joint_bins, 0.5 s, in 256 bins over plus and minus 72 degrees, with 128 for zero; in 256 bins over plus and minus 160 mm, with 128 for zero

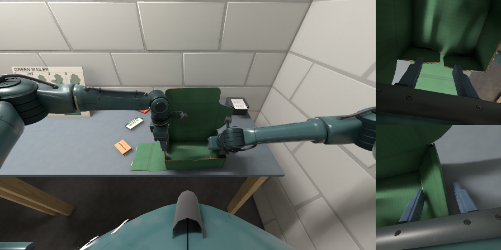R joints 87 40 -112 115 -139 64 -90, 486 -136 39, 54 4 -84, 5 -100 -1, 54. L joints 96 27 -109 95 94 -74 -24, 468 97 82, 1 1 -100, -100 1 -1, 56. Torso joints 371. Base. Head 0 42. Camera 112 0 506, 74 0 -67, 0 -100 0

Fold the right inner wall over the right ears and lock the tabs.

128 131 127 129 127 127 127 32 128 128 128 128 128 128 128 131 128 128 128 128 128 128
